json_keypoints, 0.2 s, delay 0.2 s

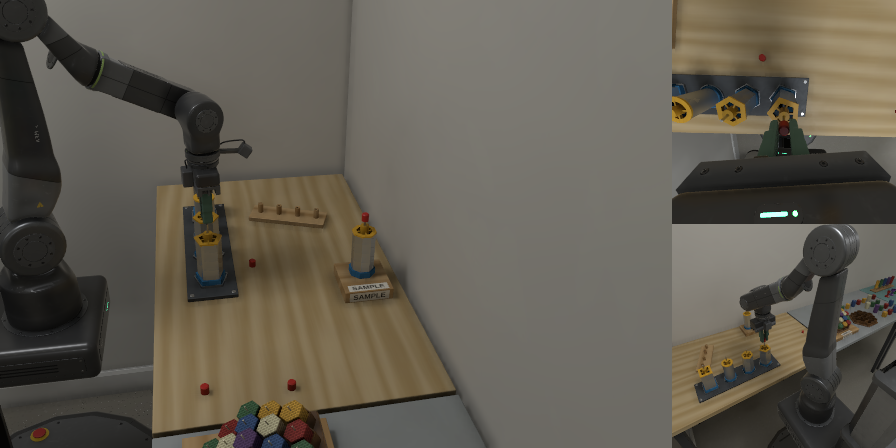R 402 59 978, 0 0 -100, 13 -99 0, 15. Base. Camera 391 -1177 1672, 20 84 -50, 98 -21 4
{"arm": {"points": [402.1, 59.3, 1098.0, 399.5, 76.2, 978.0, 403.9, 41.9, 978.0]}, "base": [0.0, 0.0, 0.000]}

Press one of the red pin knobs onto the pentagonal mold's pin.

{"arm": {"points": [401.6, 59.0, 1074.9, 400.1, 68.7, 954.9, 402.6, 48.9, 954.9]}}
